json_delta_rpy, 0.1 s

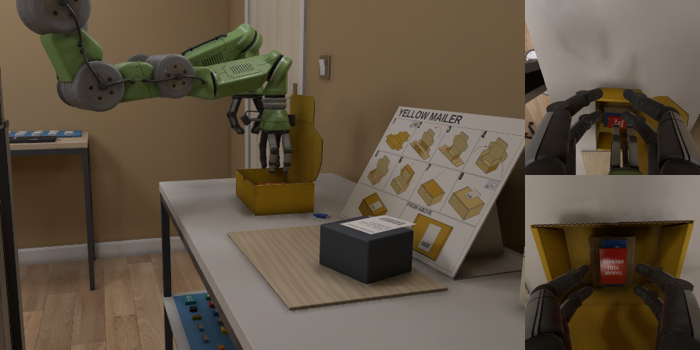R 593 0 882, 0 0 -100, 4 100 0, 63, tips 18 -39 147, 18 40 146, -18 40 146, -18 -39 146. L 566 171 962, 0 -8 -100, 100 0 0, 28, tips 19 22 146, 18 -22 146, -18 -22 146, -18 22 147. Base. Camera 159 -1356 1123, 28 94 -18, 96 -28 0

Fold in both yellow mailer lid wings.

{}
